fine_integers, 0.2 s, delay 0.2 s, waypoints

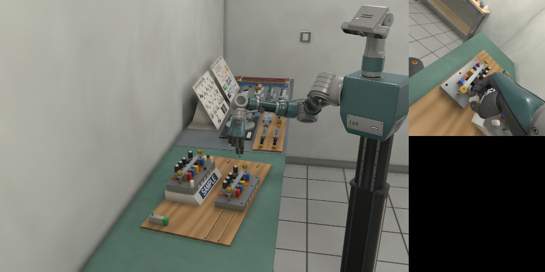R 139 -519 151, -1 -1 -100, 84 54 -1, 8, tips 15 35 124, 24 58 125, 6 57 125, -10 42 56, -22 41 51. Base. Camera 1581 572 959, -69 -62 -38, -67 74 -1
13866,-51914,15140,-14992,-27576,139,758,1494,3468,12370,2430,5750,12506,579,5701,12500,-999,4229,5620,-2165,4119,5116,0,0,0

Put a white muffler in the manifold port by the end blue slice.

12889,-44788,13620,-11293,-29280,45,0,1605,4560,12050,2203,5054,12243,597,5159,12261,-1010,4251,5585,-2098,4038,5183,-1,0,0
